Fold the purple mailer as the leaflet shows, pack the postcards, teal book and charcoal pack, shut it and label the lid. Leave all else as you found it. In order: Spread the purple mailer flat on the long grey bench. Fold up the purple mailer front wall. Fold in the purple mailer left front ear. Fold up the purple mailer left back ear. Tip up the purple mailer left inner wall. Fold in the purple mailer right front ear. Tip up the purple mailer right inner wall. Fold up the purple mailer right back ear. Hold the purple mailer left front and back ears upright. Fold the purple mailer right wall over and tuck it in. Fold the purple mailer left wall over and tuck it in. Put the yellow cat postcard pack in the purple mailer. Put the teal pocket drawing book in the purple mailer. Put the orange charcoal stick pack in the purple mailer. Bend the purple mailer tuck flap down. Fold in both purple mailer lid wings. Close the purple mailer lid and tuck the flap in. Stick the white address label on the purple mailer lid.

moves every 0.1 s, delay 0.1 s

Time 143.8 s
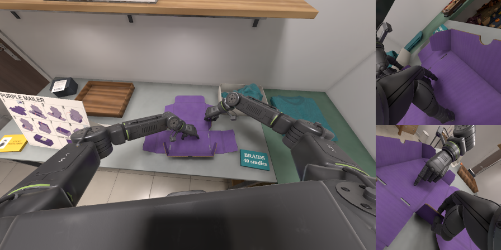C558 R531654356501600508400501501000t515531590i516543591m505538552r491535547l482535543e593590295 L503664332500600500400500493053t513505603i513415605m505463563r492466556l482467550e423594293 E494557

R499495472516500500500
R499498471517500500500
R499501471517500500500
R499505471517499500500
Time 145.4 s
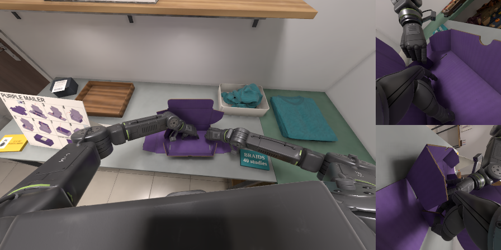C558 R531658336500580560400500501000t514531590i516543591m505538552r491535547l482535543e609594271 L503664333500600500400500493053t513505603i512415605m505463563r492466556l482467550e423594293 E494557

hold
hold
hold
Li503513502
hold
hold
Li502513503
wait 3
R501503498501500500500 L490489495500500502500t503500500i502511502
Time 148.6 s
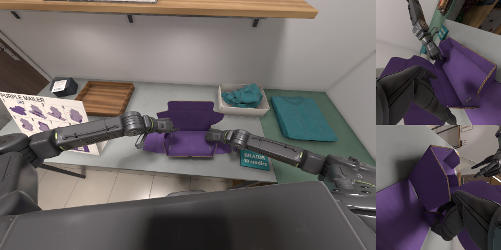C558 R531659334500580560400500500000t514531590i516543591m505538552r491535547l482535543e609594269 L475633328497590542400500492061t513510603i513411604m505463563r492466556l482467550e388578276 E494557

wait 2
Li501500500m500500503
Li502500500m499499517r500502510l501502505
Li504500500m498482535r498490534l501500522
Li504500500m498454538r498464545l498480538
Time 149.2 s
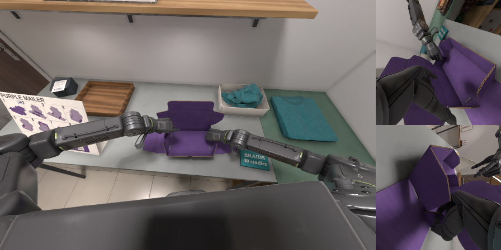C558 R531659334500580560400500500000t514531590i516543591m505538552r491535547l482535543e609594269 L474633328497591542400500492060t513510603i514411604m505464573r492468561l483468553e388578276 E494557

Lm499455525r497443534l493451532
Lm500468508r499459515l493449515
Lm500483500r501479501l496464498
Lr501490498l500486496
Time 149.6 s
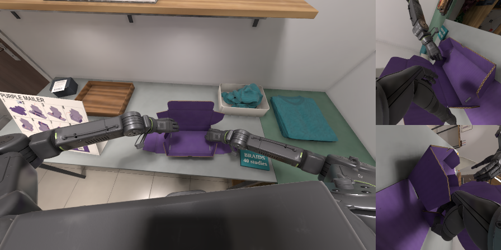C558 R531659334500580560400500500000t514531590i516543591m505538552r491535547l482535543e609594269 L474633328497591542400500492081t513510603i518411604m503417606r489418604l476422590e388578276 E494557

L500501499501500500500t500498500i500506501m500503499r500498498l501510503
L498506498508501500500t500492501i500513501m500511499r500506499l501507503
L496512497515501500500t500487501i500516501m500511500r500511500l500509503
L495517496521502500500t500486500i500513500m500512500r500512500l500503500
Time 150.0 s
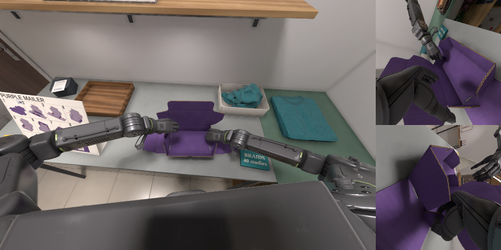C558 R531659334500580560400500500000t514531590i516543591m505538552r491535547l482535543e609594269 L474634328497589546400501492073t513505604i518421605m503419605r490418602l477425592e388578275 E494557

L494519496524502499500t499489500i500506500m500505500r500505500
L494520497526502499500t499495500i500503500m500505500r500505500
L494521497526502499500t500496500i500502500m500501500r500504500l499498499
L494521497526502499500t501492500i500505500m500502500l499497499
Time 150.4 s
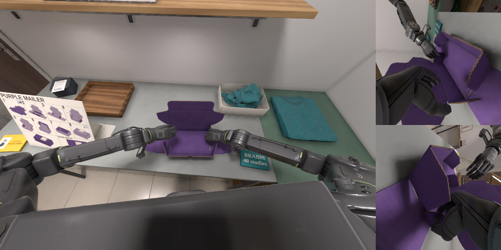C558 R531659334500580560400500500000t514531590i516543591m505538552r491535547l482535543e609594269 L473639328499575567400503494052t512493604i518430605m503427605r490427602l478430593e386586267 E494557

L494521496525502499500t500499500i500501500m500501500
L495523496519501500500i500499500m500502500l499498499
L497525497l499497499
L498526498
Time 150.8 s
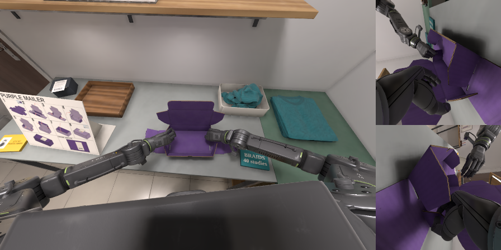C558 R531659334500580560400500500000t514531590i516543591m505538552r491535547l482535543e609594269 L471645328501556583400506497048t513491604i518431605m503429605r490430602l478431593e388597254 E494557

L500525499
L500523501500500500500
L500520502498500500500
L500516507
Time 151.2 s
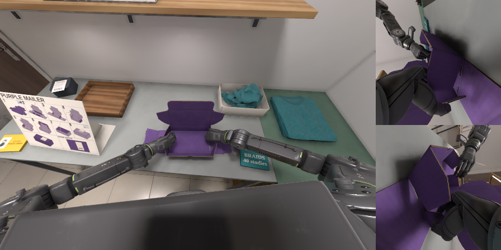C558 R531659334500580560400500500000t514531590i516543591m505538552r491535547l482535543e609594269 L471653328501554584400505497049t512491604i518431605m503430605r490430602l477431593e392603249 E494557

L500512510497500500500
L500508514497500500500
L500507516496501500500t500497500i500503500m500503500r500503500
L500508517496501500500t500495500i500505500m500505500r500505500l499498498
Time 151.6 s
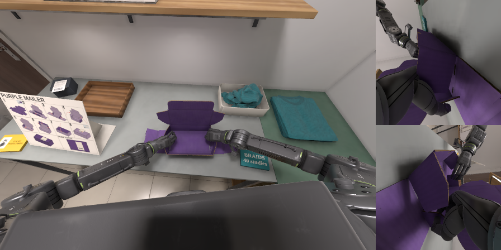C558 R531659335500580560400500500000t514531590i516543591m505538552r491535547l482535543e609594270 L471657331501557582400505497049t512491604i518431605m503430605r490430602l477431593e394604252 E494557

L501510517495500500500t500495500i500505500m500505500r500505500
L502511516495500500500t500499500i500505500m500505500r500505500
L502511514495500500500t500502500i500505500m500505500r500505500l500503499
L501508510496500500500t500502500i500504500m500505500r500505500l500506500
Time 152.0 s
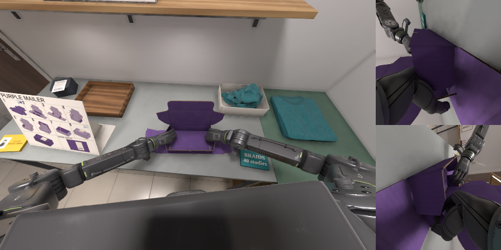C558 R531659334500580560400500500000t514531590i516543591m505538552r491535547l482535543e609594269 L471660337501562578400505498039t513488604i517437605m503436605r490436602l477429591e395602260 E494557

Li500504500m500505500r500505500l500506500
L501502502i500504500m500505500r500505500l500506500
Li500504500m500505500r500505500l500506500
Li500504500m500505500r500505500l500506500
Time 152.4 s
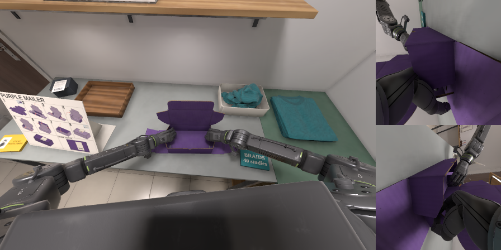C558 R531659334500580560400500500000t514531590i516543591m505538552r491535547l482535543e609594269 L471661339501565576400505497035t513489604i517442605m503442605r490442602l477437591e396600264 E494557

Li500504500m500505500r500505500l500505500
Li500504500m500505500r500505500l500505500
L501501500i500504500m500505500r500505500l500505500
Li500504500m500505500r500505500l500505500
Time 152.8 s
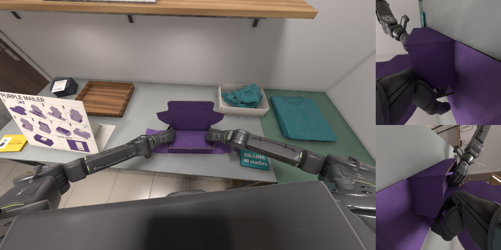C558 R531659334500580560400500500000t514531590i516543591m505538552r491535547l482535543e609594269 L472662339501565576400505497029t513489604i517447605m503448605r490448602l476444591e396600264 E494557

Li500504500m500505500r500505500l501505500
Li500504500m500505500r500505500l501505500
Li500505500m500505500r500505500l500505500
Li500505500m500505500r500505500l500504500
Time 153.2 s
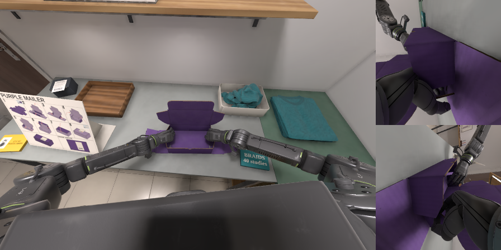C558 R531659334500580560400500500000t514531590i516543591m505538552r491535547l482535543e609594269 L472662339502565576400505498024t513489604i517451605m503454606r490454602l477450592e396601264 E494557

Li500505500r500501500l500504500
Lt500494500i500503500m500501500r500502499l500506500
Lt501484498i500504498m500502498r500503499l500506500
Lt502475495i499508496m500504497r500504498l500503500
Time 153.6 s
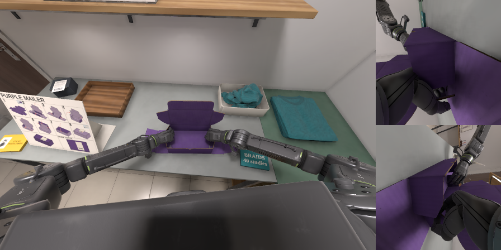C558 R531659334500580560400500500000t514531590i516543591m505538552r491535547l482535543e609594269 L472662339502565576400505498017t513487604i517456605m503458605r489456603l476455592e396601264 E494557

Lt502473492i499510494m500505496r501504498l501503499
Lt501481494i500507496r501505498l501503499
Lt501481494i500507498m501510497l501504499
hold
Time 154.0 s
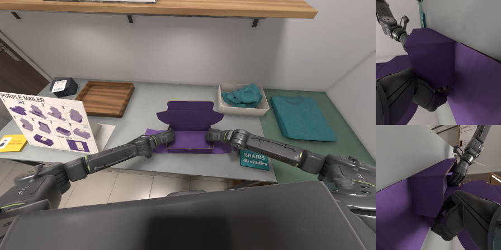C558 R531659334500580560400500500000t514531590i516543591m505538552r491535547l482535543e609594270 L472662338502565576400505498001t513474603i517463602m503458604r489456603l477455592e396600265 E494557

Lt501481494i498508498m501511496r501506497
Lt502479493
Lt502478492
L497501501m500510495r501504498
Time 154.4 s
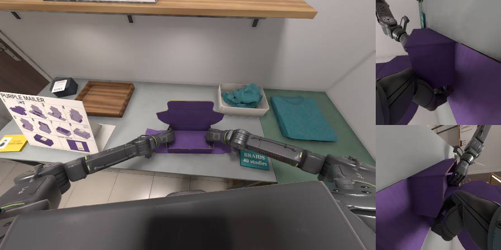C558 R531659335500580561400500500000t514531590i516543591m505538552r491535547l482535543e609594270 L472661338502565576400505498000t513475604i518465603m504460605r490457602l477456592e396600265 E494557

L499501501
Rt501509496i502490494r500501500 L501502501
Rt501503499i501496498 L503502501
Rt500499500i500501500r500499500 L504502501
Rr500499500 L505502501t503478491i498507496r500502499l501503499
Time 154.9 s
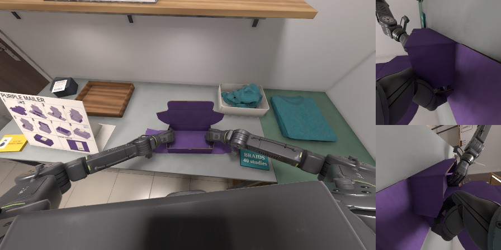C558 R531659335500580560400500500000t514531590i516543591m505538552r491536547l482535543e609594270 L473661339502565576400505498000t513475604i518466603m504462605r490458602l477457592e396601265 E494557

R500499499t500498500i499503500 L505503501
R500486497t500497500i499503500 L504503501
R499471494501500500500t500494500i499507500m500500502r500500501l500500501 Lt502479492i499509495m500509494
R499460492i499507500m500499505l501498502
